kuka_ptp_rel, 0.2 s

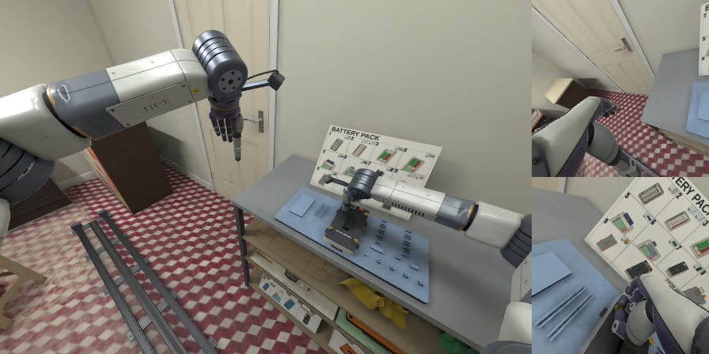R joints 66 71 -77 101 44 -70 77, 568 -447 40, 1 0 -100, 79 -61 0, 2, tips 16 34 106, 19 58 109, 7 45 62, -10 43 56, -22 41 51. L joints 112 11 -83 82 -106 92 -110, 588 -39 342, 0 0 -100, -100 0 0, 96, tips 15 12 123, 21 -106 124, 4 -106 125, -13 -107 122, -28 -104 102. Torso joints 679. Base. Camera 135 -19 557, 79 -18 -58, -23 -97 0

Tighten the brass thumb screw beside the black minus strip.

R: PTP_REL {A1 0.13, A2 -2.17, A3 0.55, A4 -0.62, A5 -1.02, A6 -6.54, A7 6.91}
R: GRIP(0.0)
L: PTP_REL {A1 0.01, A2 0.06, A3 0.02, A4 0.09, A5 0.01, A6 0.01, A7 0.03}
